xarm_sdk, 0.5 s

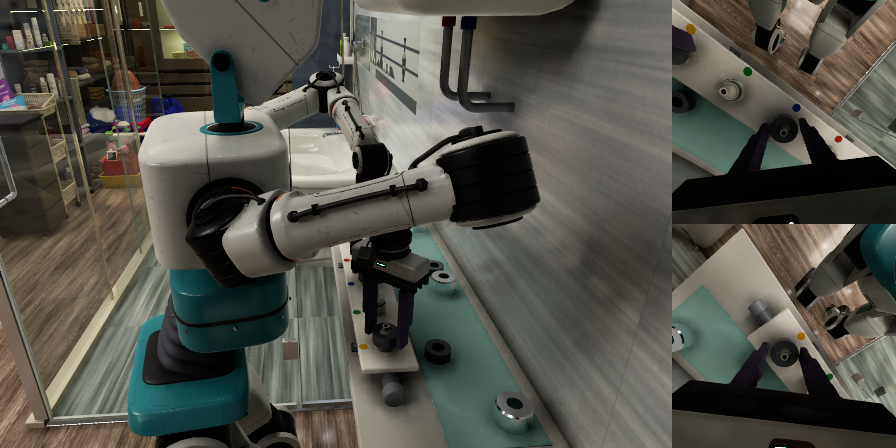R 302 -125 72, 0 0 -100, -59 81 0, 57. L 340 93 72, 0 0 -100, -57 82 -1, 57. Base. Camera 40 -802 614, 22 88 -41, 97 -25 -1
right.set_servo_cartesian([302.1, -124.5, 72.1, 179.8, 0.0, -144.2])
right.set_gripper_position(379)
left.set_servo_cartesian([340.3, 92.9, 72.0, -179.7, 0.0, -145.1])
left.set_gripper_position(376)
base.move(0.0, 0.0, 0.0)

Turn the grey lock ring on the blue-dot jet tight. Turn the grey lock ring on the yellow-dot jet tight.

right.set_servo_cartesian([302.0, -124.2, 72.5, 179.9, 0.0, -81.5])
left.set_servo_cartesian([340.2, 92.6, 72.3, -179.9, -0.1, -82.3])
base.move(-0.2, 0.0, 0.0)
